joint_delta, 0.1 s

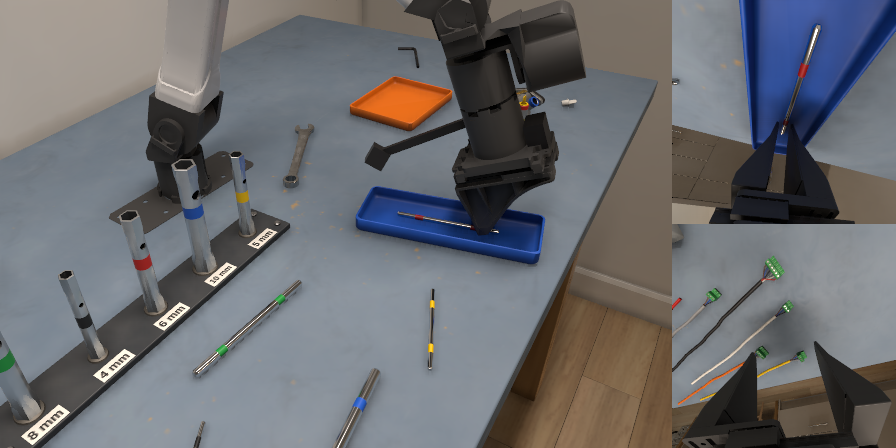R joints 1 26 74 82 90 2, 398 -294 117, -2 1 -100, 2 100 1, 75. L joints -21 17 109 32 88 -4, 420 432 18, 36 9 -93, -27 96 -1, 15. Camera 618 -97 428, -49 63 -60, 80 60 -3

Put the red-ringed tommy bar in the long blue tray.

L500476495538500500502
